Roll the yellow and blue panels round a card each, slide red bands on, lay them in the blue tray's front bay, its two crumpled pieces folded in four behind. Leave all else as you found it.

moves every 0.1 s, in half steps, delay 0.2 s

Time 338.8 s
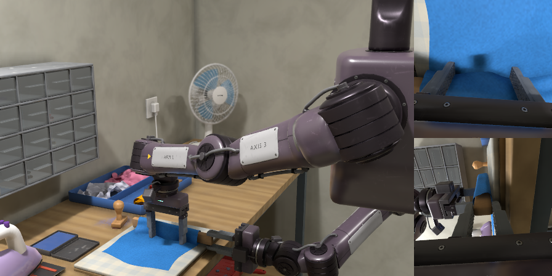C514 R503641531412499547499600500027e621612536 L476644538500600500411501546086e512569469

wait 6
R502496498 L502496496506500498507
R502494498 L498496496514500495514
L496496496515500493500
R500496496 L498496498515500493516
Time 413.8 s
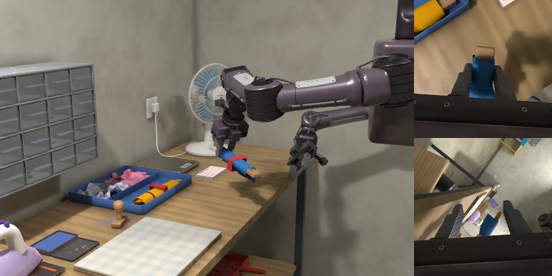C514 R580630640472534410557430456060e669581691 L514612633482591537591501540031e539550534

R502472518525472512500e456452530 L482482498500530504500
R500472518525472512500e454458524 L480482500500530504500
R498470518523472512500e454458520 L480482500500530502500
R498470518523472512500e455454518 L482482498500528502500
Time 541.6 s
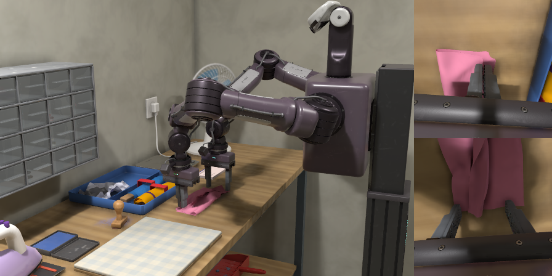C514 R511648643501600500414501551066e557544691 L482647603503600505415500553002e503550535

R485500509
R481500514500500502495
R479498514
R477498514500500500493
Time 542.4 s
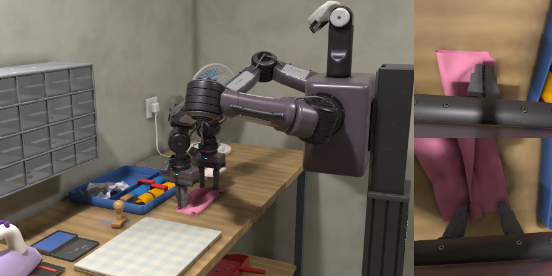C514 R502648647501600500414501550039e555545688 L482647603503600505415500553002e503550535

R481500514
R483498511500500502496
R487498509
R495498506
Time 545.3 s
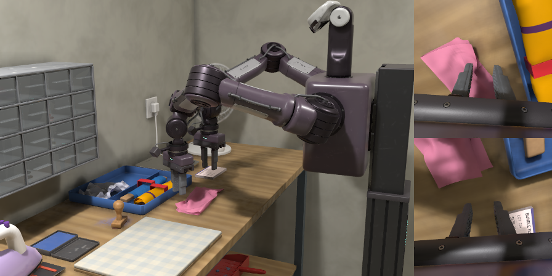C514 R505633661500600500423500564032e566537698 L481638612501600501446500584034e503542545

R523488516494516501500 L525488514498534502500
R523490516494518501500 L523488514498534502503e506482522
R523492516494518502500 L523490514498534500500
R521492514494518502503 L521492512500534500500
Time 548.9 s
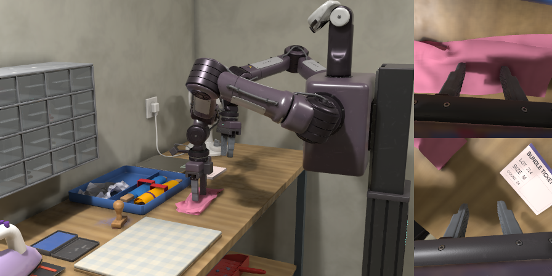C514 R520626673493598484459512590043e590541718 L496647622500600500539500592052e504541557

L502500498500500500500
hold
hold
hold
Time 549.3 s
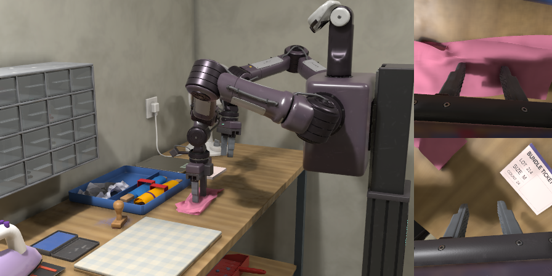C514 R520626673493598484459512590043e590541718 L496648621500600500538500592052e504541557

hold
L502502498
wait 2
L500500500
L502502498
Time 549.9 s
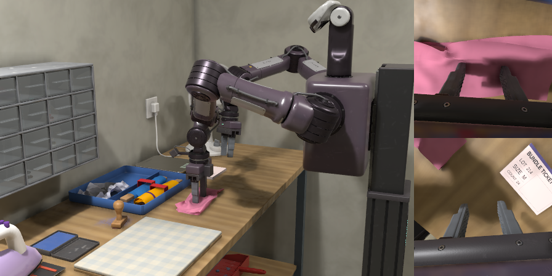C514 R520626673493598484459512590043e590541718 L496648621500600500538500592052e504541557

L502502498
L502500498500500500493
L502502498
hold
L502502498500500500504
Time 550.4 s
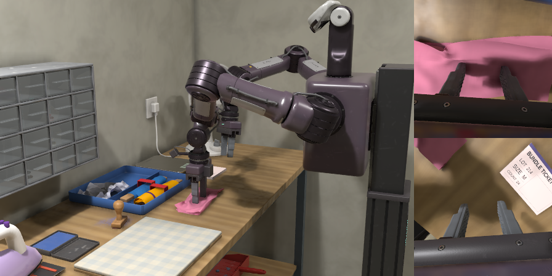C514 R520626673493598484459512590043e590541718 L496649622500600500538500592052e504541557

L502502498500500500504
L502502498500500500504
hold
L502504498
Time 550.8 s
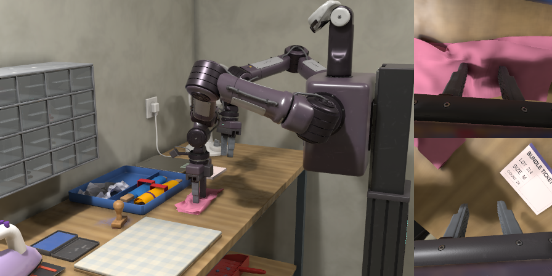C514 R520626673493598484459512590043e590541718 L496649622500600500538500592046e504541557

L502504498500500500504
L502502498500500500504
L502502498500500500504
L500502498500500500504
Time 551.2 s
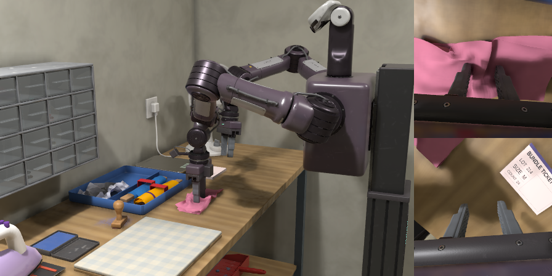C514 R520626673493598484459512590043e590541718 L496649622500600500538500592033e504541557

L502504498500500500504
L502502498500500500504
L502502498500500500504
L502504498500500500504
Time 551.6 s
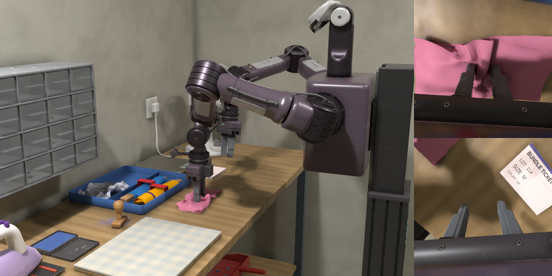C514 R520626673493598484459512590043e590541718 L496649622500600500538500592022e504541557

L502504498500500500504
L502502498500500500504
L502502496500500500504
L502504496500500500504
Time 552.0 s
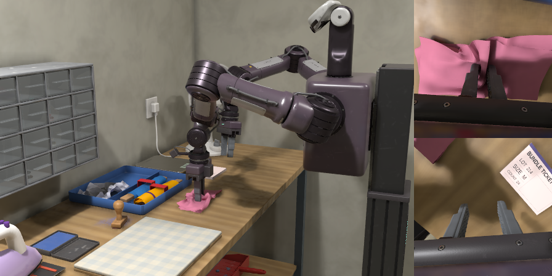C514 R520626673493598484459512590043e590541718 L496649622500600500538500592010e504542557

L502504498500500500504
L502502498500500500504
L502502498500500500504
hold
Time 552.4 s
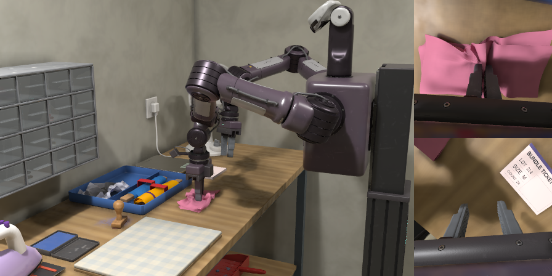C514 R520626673493598484459512590043e590541718 L496649622500600500538500592003e504542557

hold
L500504498
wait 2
L500494498
L502484498
L502468498
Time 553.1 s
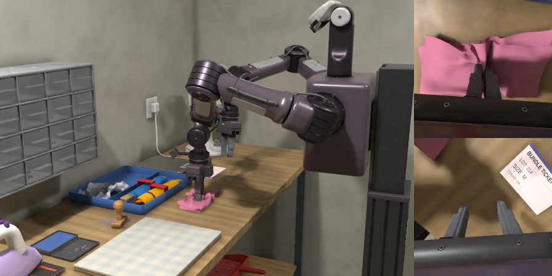C514 R520626673493598484459512590043e590541718 L495648621500600500538500592003e504541557

L502454498
L502448498
L502448498
L500446498
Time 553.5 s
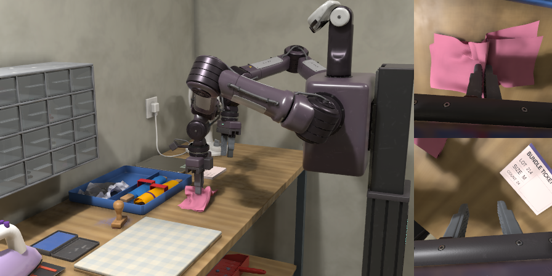C514 R520626673493598484459512590043e590541718 L496640621500600500538500592003e505537554

L500446500
L498448502500500502500
L495450506502500504500
L491452513505500508500e514474503
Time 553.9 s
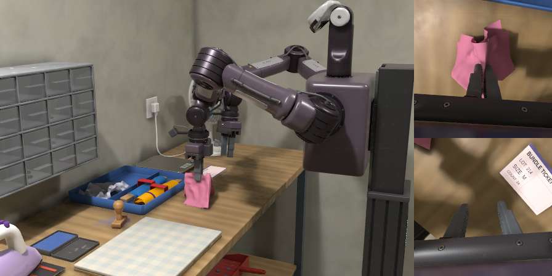C514 R520626673493598484459512590043e590541718 L495628622499600500538500592003e508532552

L485452517505500512500
L486452519505500512500
L487456517505500510500
L491468513505500508500
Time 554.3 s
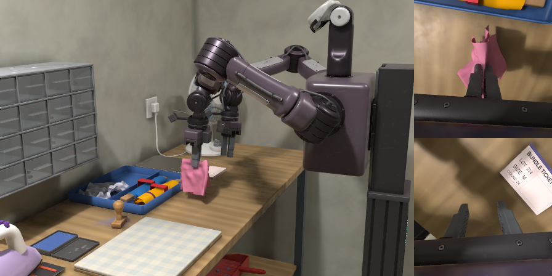C514 R520626673493598484459512590043e590541718 L492618625492600504538500592003e511526552

L495478508504500506500
L498488502
hold
hold
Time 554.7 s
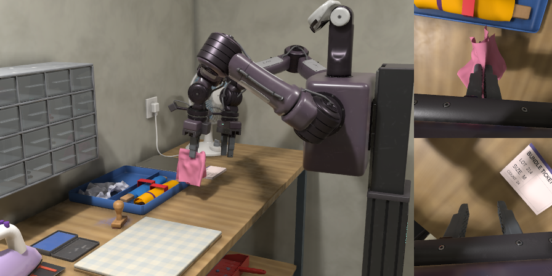C514 R520626673493598484459512590043e590541718 L490613628488599506538499592003e512524552

hold
hold
hold
hold
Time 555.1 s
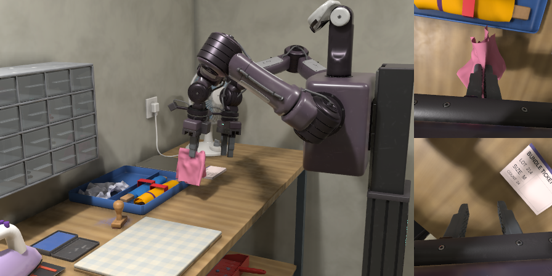C514 R520626673493598484459512590043e590541718 L490613628488599506538499592003e512524552

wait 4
L494498504500500502500
L485496513502502504500
L474492526506506505500
L461490535509508509500
L455488542509510509500
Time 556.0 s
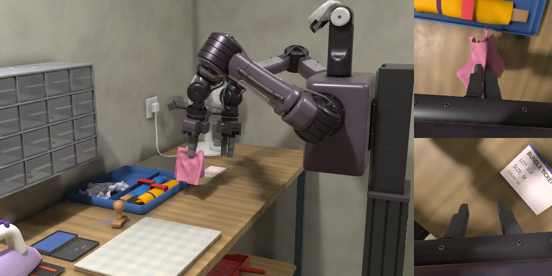C514 R520626673493598484459512590043e590541718 L488612630486599508540498592003e512525554

L452486544511510509500
L450486546511510511500
L452488546511510511500e503504532
L452486546511510511500e503506532
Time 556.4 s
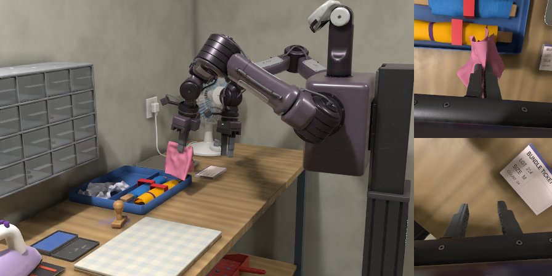C514 R520626673493598484459512590043e590541718 L477610640481597516546495588003e512526559

L452484546511510511500
L454488546511510511500
L456492548511510511500
L462500553509512509500
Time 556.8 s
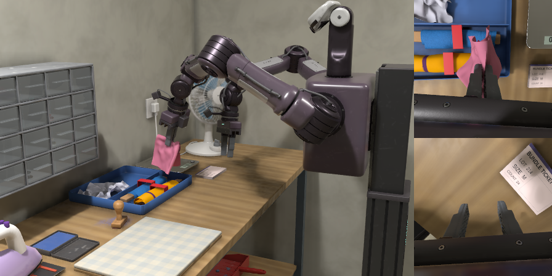C514 R520626673493598484459512590043e590541718 L466607650475594524553493584003e512527565

L469504557507514509500
L475510558507514509500
L475510558507512509500
L475510558507512509500
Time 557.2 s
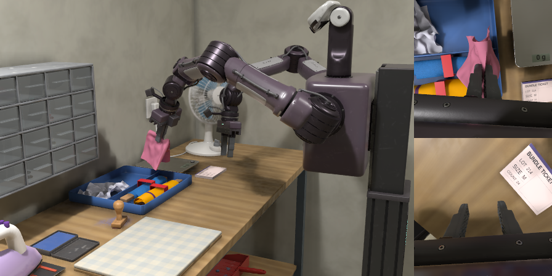C514 R520626673493598484459512590043e590541718 L458608663471590532562492578003e512532574

L475510558507514509500
L475512558507514509500
L475510558507512509500
L477510556505512508500
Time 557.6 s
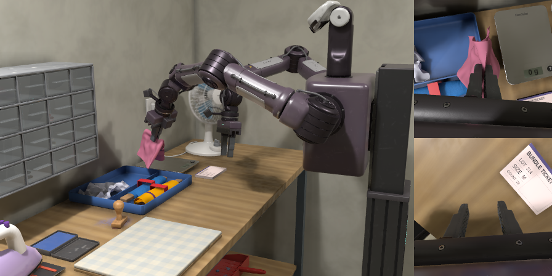C514 R520626673493598484459512590043e590541718 L452611677469587539570493571003e513540585

L478508550505512508500
L485506535505508508500
L492502519504504504500
L498500504502502502500
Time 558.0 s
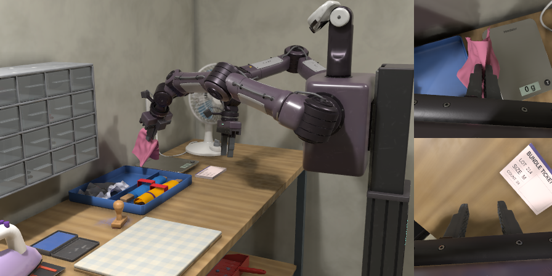C514 R520626673493598484459512590043e590541718 L446613689468583545576495565003e517550597

L502498496
hold
hold
hold
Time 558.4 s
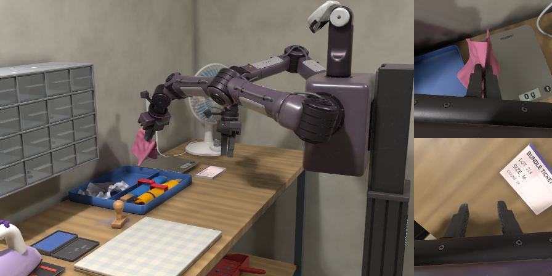C514 R520626673493598484459512590043e590541718 L445613691467582546577495564003e518552599

hold
L505498492
hold
hold
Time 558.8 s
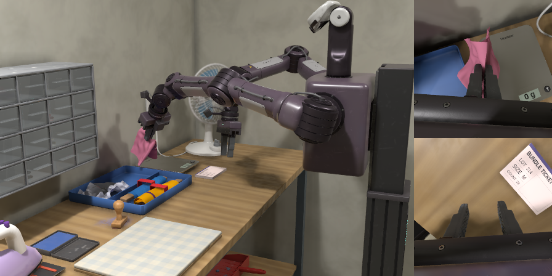C514 R520626673493598484459512590043e590541718 L445614691467583546577495564003e518551598

hold
L503498494
L503498494
hold
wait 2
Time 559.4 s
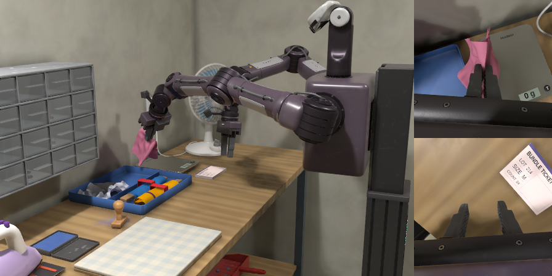C514 R520626673493598484459512590043e590541718 L446614691467583546577495564003e518551598

hold
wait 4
L509508493
L513518493
L517522491
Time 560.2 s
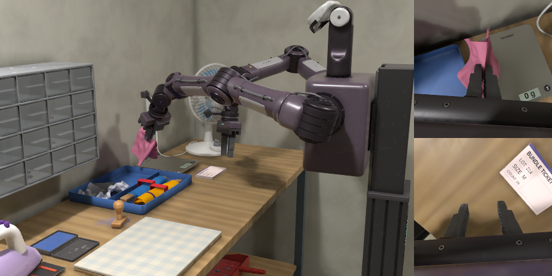C514 R520626673493598484459512590043e590541718 L446614691467583546577495564003e517550597

L519524492
L515524491
L515526491
L511524493
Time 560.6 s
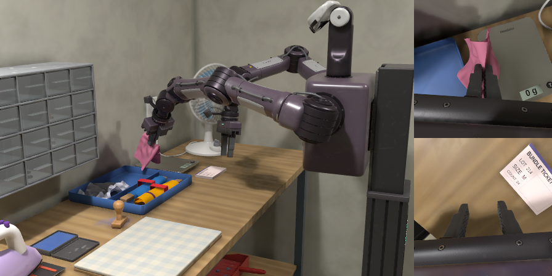C514 R520626673493598484459512590043e590541718 L449620690467583546577495564003e515550594

L507522493
L503520492e494524501
L501518490e494524501
L497516484e494518497
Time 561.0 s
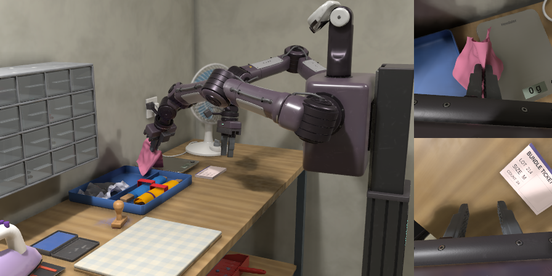C514 R520626673493598484459512590043e590541718 L450625689467582546577495564003e514552593

L494514480e491518493
L494512476
L490512475502500500500
L486510475
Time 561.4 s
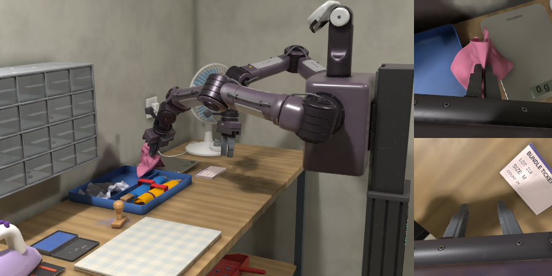C514 R520626673493598484459512590043e590541718 L449629686467583546577495564003e511554590

L480510472502500500500
L475508470
L471510468
L473512468496502500500
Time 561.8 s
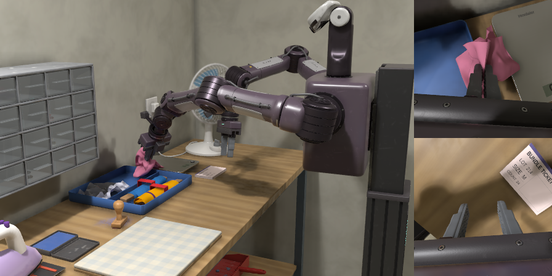C514 R520626673493598484459512590043e590541718 L444631680467582547577494564003e508555585

L473512468490500503500
L475514470486500503500
L477516470486500503500
L479518470486500503500e515536531
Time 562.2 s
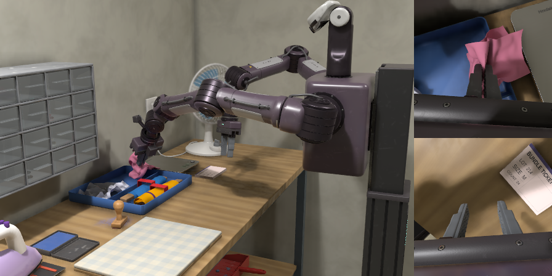C514 R520626673493598484459512590043e590541718 L438635674466584542577499564003e509558587

L479518470488500503500
L482518471492500503500
L484516475
L488516477498500500500
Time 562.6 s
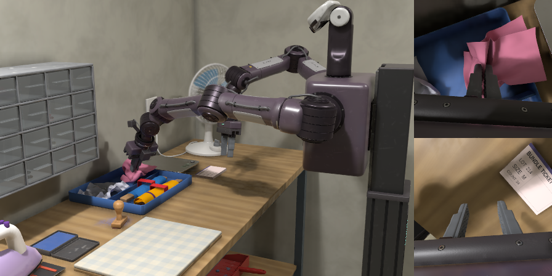C514 R520626673493598484459512590043e590541718 L432639669465587535577506563003e511563591

L488516477
L492516479
L492516481502500500500
L494512482
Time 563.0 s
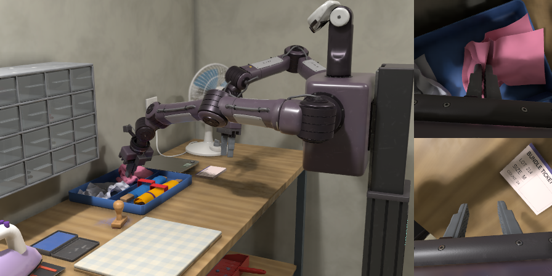C514 R520626673493598484459512590043e590541718 L429643665465587534577507563003e510566591

L497510484
L501506488
hold
hold
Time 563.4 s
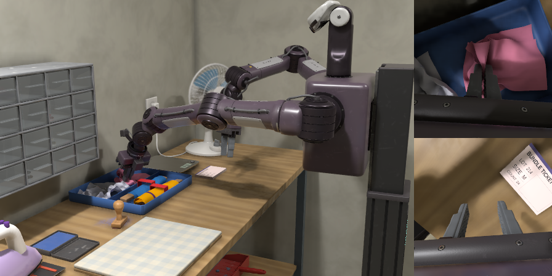C514 R520626673493598484459512590043e590541718 L428646663465587534577506563003e510568589

L504498496
hold
hold
hold
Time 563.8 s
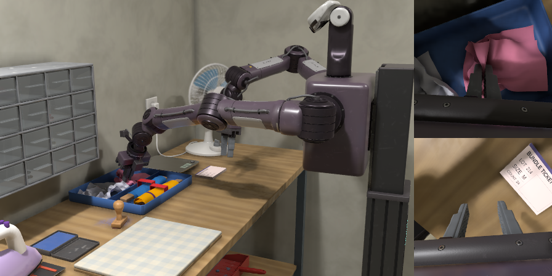C514 R520626673493598484459512590043e590541718 L427646663465587534577506563003e510568590

L508486497
L510472499
L512464501
L514462503
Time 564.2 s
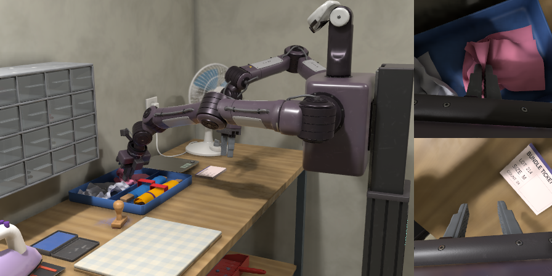C514 R520626673493598484459512590043e590541718 L428643663465587534577506563003e509566589

L517460507
L519456510
L521456514
L523456516
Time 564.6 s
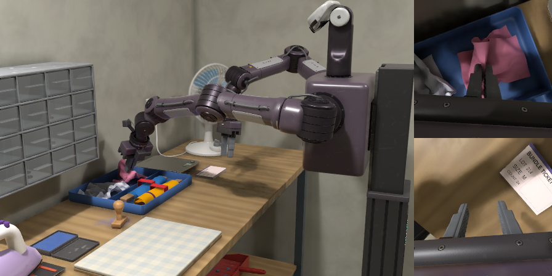C514 R520626673493598484459512590043e590541718 L431634666465587534577506563003e509560588

L528454520504500500500
L530452526506500499500
L533452529508502499500
L539452535512502499500
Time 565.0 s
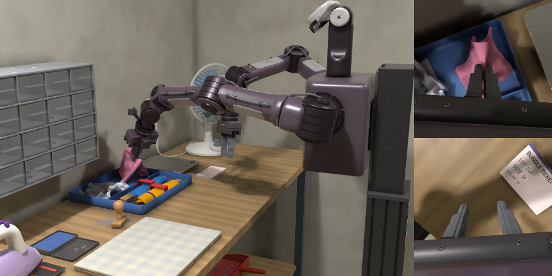C514 R520626673493598484459512590043e590541718 L436625671465586536577505564003e510554588

L541462537516500497500
L540472541518498494500
L538486545519496490500
L540496547519494488500
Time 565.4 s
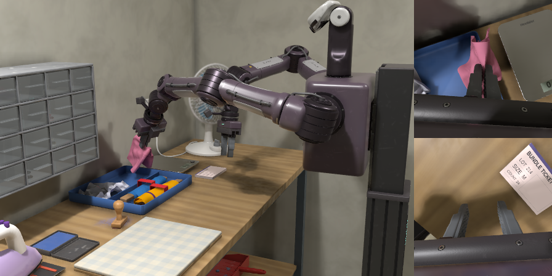C514 R520626673493598484459512590043e590541718 L444616680467583545577496564003e510550586

L540500549519494488500
L536498547519494488500
L531498538517494489500
L524500528513494491500
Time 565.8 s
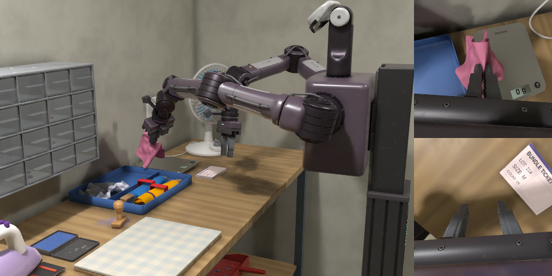C514 R520626673493598484459512590043e590541718 L452616692472579555573480566003e510553588

L518502519507496493500
L513506513504498496500
L511512509
L508516505
